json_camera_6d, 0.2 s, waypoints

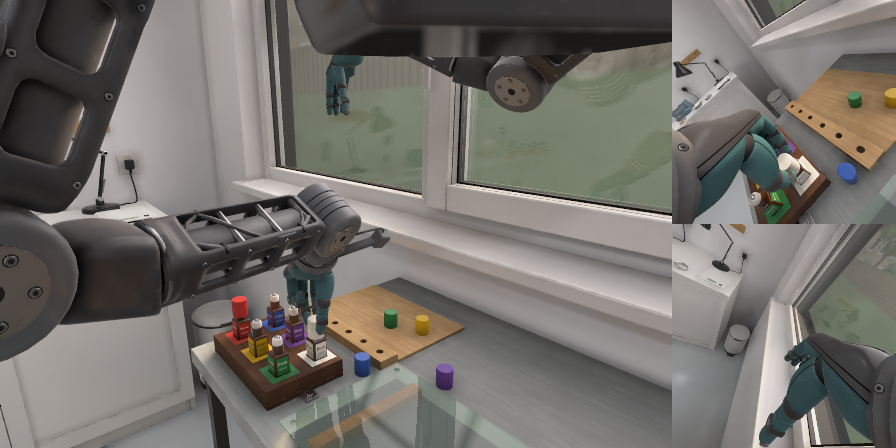R 6 -265 1001, 3 96 26, -27 -24 93, 96, tips 15 -12 123, 21 106 124, 4 106 125, -13 107 122. L -32 156 700, 3 97 26, 35 23 -91, 23, tips 15 -27 124, 24 -65 125, 6 -64 125, -10 -40 66. Camera 432, -3 -96 -27
{"right": {"position": [0.006, -0.265, 1.001], "rotation": [-0.962, 0.103, -0.254, -0.272, -0.244, 0.931], "gripper": 0.096, "thumb": [0.015, -0.012, 0.123], "index": [0.021, 0.106, 0.124], "middle": [0.004, 0.106, 0.125], "ring": [-0.013, 0.107, 0.122]}, "left": {"position": [-0.032, 0.156, 0.700], "rotation": [0.935, -0.119, 0.334, 0.354, 0.233, -0.906], "gripper": 0.023, "thumb": [0.015, -0.027, 0.124], "index": [0.024, -0.065, 0.125], "middle": [0.006, -0.064, 0.125], "ring": [-0.010, -0.040, 0.066]}}

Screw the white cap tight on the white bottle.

{"right": {"position": [0.006, -0.265, 1.001], "rotation": [-0.962, 0.103, -0.252, -0.270, -0.244, 0.931], "gripper": 0.096, "thumb": [0.015, -0.012, 0.123], "index": [0.021, 0.106, 0.124], "middle": [0.004, 0.106, 0.125], "ring": [-0.013, 0.107, 0.122]}, "left": {"position": [-0.032, 0.156, 0.700], "rotation": [0.967, -0.093, 0.238, 0.254, 0.253, -0.933], "gripper": 0.018, "thumb": [0.015, -0.030, 0.124], "index": [0.024, -0.063, 0.125], "middle": [0.006, -0.062, 0.125], "ring": [-0.010, -0.041, 0.065]}}
